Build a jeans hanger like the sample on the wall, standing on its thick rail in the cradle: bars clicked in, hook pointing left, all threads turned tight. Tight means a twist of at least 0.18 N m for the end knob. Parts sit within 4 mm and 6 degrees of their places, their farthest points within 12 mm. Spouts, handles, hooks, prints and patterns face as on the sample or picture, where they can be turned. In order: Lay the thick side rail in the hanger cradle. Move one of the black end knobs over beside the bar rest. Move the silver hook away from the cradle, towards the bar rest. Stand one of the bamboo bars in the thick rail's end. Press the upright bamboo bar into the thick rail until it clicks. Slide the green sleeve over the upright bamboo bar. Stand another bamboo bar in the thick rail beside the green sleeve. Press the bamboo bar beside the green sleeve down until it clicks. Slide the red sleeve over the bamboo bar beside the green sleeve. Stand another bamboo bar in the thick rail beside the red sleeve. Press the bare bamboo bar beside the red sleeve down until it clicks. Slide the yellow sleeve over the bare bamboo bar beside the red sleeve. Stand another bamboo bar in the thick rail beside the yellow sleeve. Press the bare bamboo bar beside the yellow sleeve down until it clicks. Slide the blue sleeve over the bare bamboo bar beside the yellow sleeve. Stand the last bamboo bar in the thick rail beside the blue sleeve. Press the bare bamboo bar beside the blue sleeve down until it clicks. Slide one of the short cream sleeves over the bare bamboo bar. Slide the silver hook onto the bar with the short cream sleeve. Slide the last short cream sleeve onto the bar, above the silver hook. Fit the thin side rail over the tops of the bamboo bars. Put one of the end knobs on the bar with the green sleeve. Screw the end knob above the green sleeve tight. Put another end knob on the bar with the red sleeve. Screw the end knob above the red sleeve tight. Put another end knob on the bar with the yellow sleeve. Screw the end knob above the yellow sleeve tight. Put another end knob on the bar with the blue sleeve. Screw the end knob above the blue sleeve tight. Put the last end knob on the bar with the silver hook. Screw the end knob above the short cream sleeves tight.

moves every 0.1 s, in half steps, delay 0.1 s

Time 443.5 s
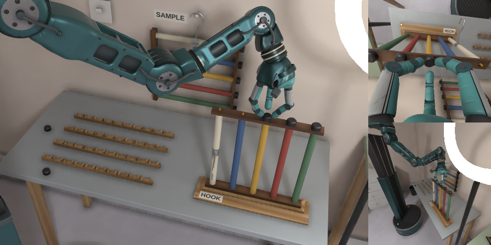C540 R561670468499600500412499548026t500479652i518511653m482510652e488636452

R499508498502396499500
R499504498500432500500
hold
R501502502500496500500
hold
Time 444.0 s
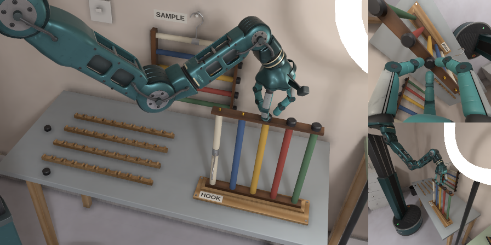C540 R561671468500600500400500491026t500479652i518511653m482511652e487640448

hold
R497506499t500503500i497498500m502499500
R497512499t500505500i495497500m504498500
R500510500t500505500m504498500
R501504502500508500500t500500501i499500500m504497500
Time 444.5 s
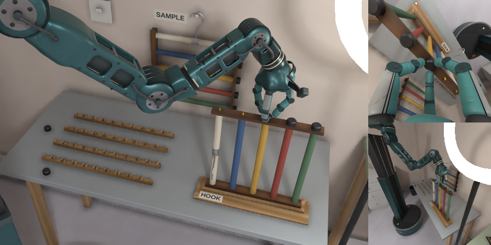C540 R561672468500600500400500491021t500482653i516509653m483510653e486640448

R500504500500544500500t500504498i493496496m506496497
R501504502501584502500t500506497i491495495m507496496
R501504502501606502500
R501504502498612501500i493496497m505497497
R501504502498614501500
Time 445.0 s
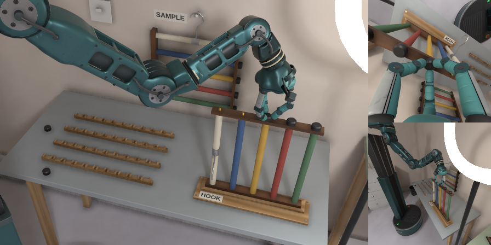C540 R561672468500600501411499546017t500483652i514508652m485509652e489635453

R501504502498614501500
R500504500498612501500
R500502500498604501500
R500502500498570501500
R499502498498530501500
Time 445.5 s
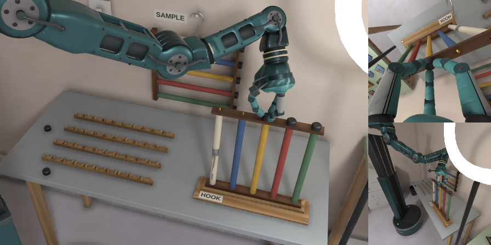C540 R561672468500600501478499597017t500483652i515508652m485509652e497621459

hold
hold
hold
R501492502t500504498i495496497m504498498
R501484502500492500500t500502499i498498499m502499499
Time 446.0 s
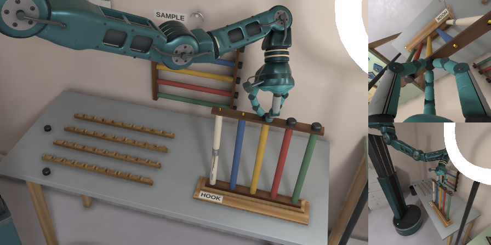C540 R561672468500600500491500600017t500483652i514508652m485508652e499618459

R503486501500456500500t500499500i501501500m499500500
R500494500500416500500t500493502i507504502m494503502
R497498499500394500500
R497498499500390500500
R499500498500390500500
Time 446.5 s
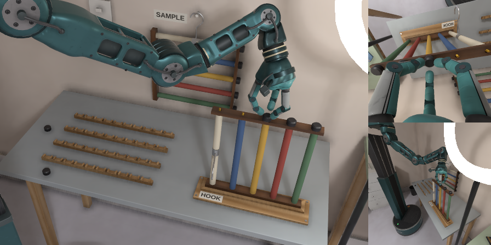C540 R561670468499600500430499571024t500479653i518510652m483510652e491631456

R501502497502388499500
R501506497502388499500
R501506497501396497500
R499504498499434498500
R500502500500474500500
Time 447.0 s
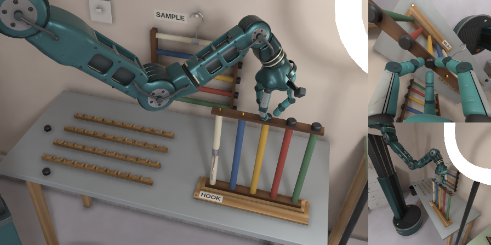C540 R562671468500600500400500493025t500479653i518510653m482510652e487640448

hold
R500502500500500500500
hold
R499500498
Rt500504500i497499500m502499500
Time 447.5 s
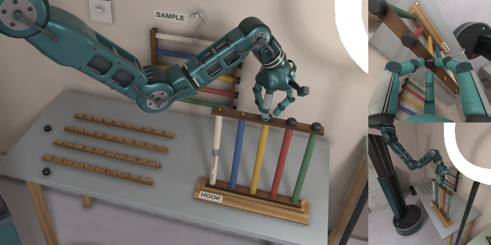C540 R562671468500600500400500490025t500479653i518510653m482510652e486640448

R500506500t500506500i496497500m504498500
R500512500t500506500i495497500
R498512501t500506500i495497500m504498500
R497506499500508500500t500502499i498499499m501499499
R497506499501544502500t500506497i493496496m507496497
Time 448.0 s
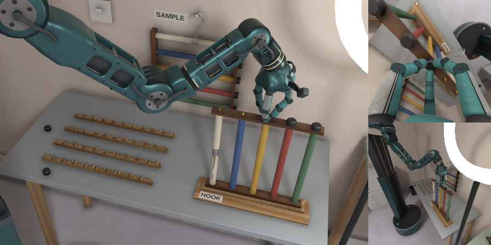C540 R561672468501600500400501492016t500485653i514508653m485509653e486640448

R498508501501584502500m507496496
R499506503499606503500t500506497
R499506503498612501500
R499506503498614501500
R499506503498614501500
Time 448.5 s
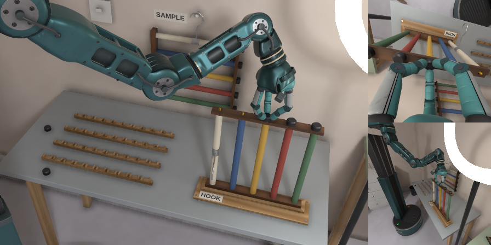C540 R561672468500600501422500563015t500485652i514508652m486508652e489635453

R500506500499614503500
R500504500498606501500
R499504498498568501500
R499504498498528501500
hold
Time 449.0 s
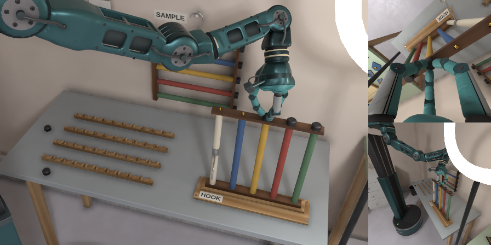C540 R561672468500600500490500599014t500486652i514508652m486508651e499618459

hold
R498496501t500503499i495497498m504498499
R499488503500494500500t500501499i498499499m501499499
R501488502500458500500t500499500i501501500m499500500
R501494502500418500500t500497501i503502501m498501500
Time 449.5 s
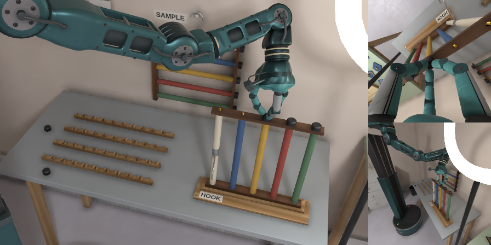C540 R562670468500600500479500598011t500487651i512507651m487507651e498620459

R497500499500394500500t500490501i508505501m492505501
R497500499500388500500t500489501i509505501m491505501
R499500498500388500500
R501502497500388500500t500496500
R501510497502390499500
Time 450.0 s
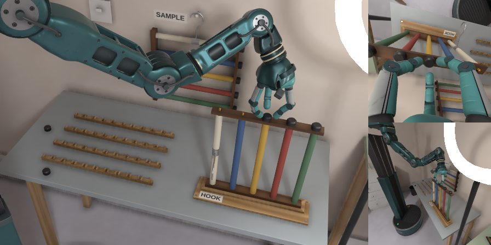C540 R561670468499600500412499548033t500475653i522512653m478513652e490634454

R499516498502398499500
R499514498501434497500
R500506500499472498500
hold
hold
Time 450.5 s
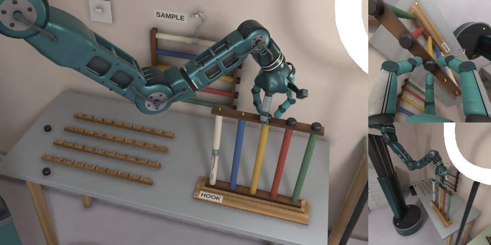C540 R561673468500600500400500490035t500474652i522513653m478513652e486641447

R500500500
hold
R499502498t500505500i495497500m504498500
R500506500
R500508500t500505500i495497500m504498500
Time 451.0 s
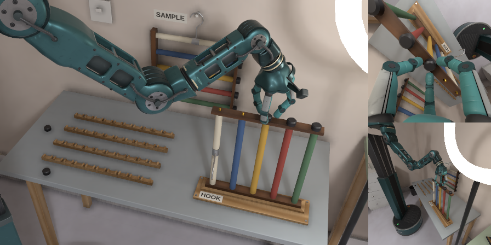C540 R561673468500600500400500491028t500478652i519511653m480512652e486641447

R498504501501502502500t500505500i495497500m504498500
Rt500505500i495497500m504498500
R500500500500502500500t500499500i499500499m504498500
Rt500507497i491495495m507496496
R498502501500502500500t500518491i477487486m521488487
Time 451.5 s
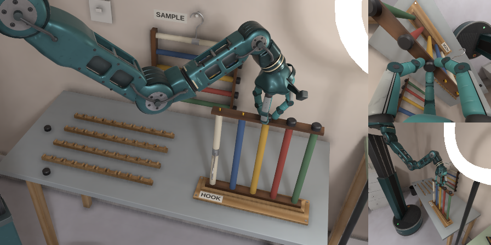C540 R561674468500600500400500492023t500480653i516510653m483510653e486641447

R501500502500520500500t500523488i472484481m526485482
R501500502500550500500t500524487i472483480m527485482
R501498502500556500500t500526485i470482478m530483478
R500498500500534500500t500528483i467481474m533481474
Rt500529482i466480472m534480473
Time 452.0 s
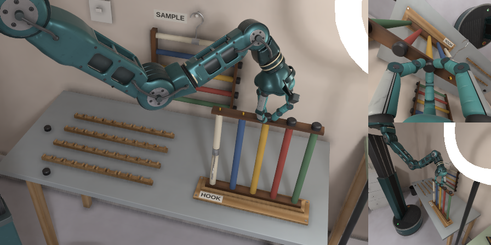C540 R561674468500600500402500521019t500482652i514508652m484509652e486639450

hold
hold
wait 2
R500496500
R500494500
hold
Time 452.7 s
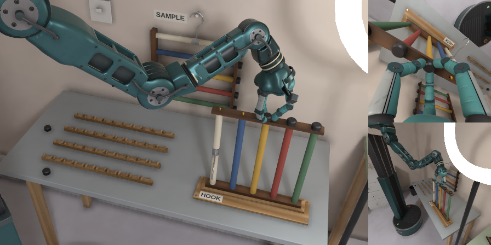C540 R561674468500600500402500521019t500482652i514508652m484509651e486639450

hold
hold
R497496499500536500500
R497496499500566500500
R501496502499554498500
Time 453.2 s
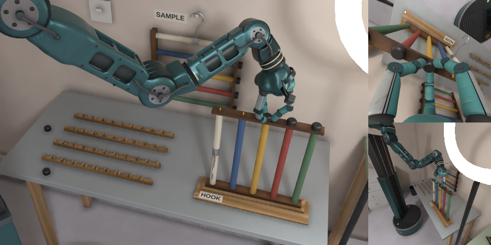C540 R561674468499600500407499536018t500482652i514508652m484509651e487639451

R501496502
hold
hold
R497496499500536500500
R497496499500566500500
